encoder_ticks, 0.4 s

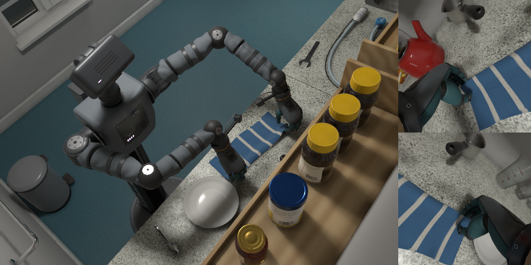R joints 90 -11 -93 74 -116 89 -85, 436 147 967, -19 3 -98, 97 -14 -19, 31, tips 15 24 124, 21 70 125, 4 70 125, -13 70 122, -28 72 109. L joints -48 119 22 78 122 -44 -11, 474 414 966, -23 4 -97, -96 15 23, 30, tips 15 -24 125, 21 -69 126, 4 -69 125, -13 -70 122, -27 -72 109. Torso joints 753. Camera 867 -317 2136, -45 36 -82, 76 64 -14
3071,1924,991,2891,733,3058,1076,31,15,24,124,21,70,125,4,70,125,-13,70,122,-28,72,109,1502,3407,2302,2935,3433,1553,1918,30,15,-24,125,21,-69,126,4,-69,125,-13,-70,122,-27,-72,109,753

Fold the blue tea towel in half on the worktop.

3123,1918,1029,2910,757,3063,1018,51,15,14,124,21,80,125,4,80,125,-13,81,122,-28,82,109,1772,3213,2237,3053,3311,1487,1867,52,15,-13,125,21,-80,126,4,-81,125,-13,-80,122,-27,-82,109,753
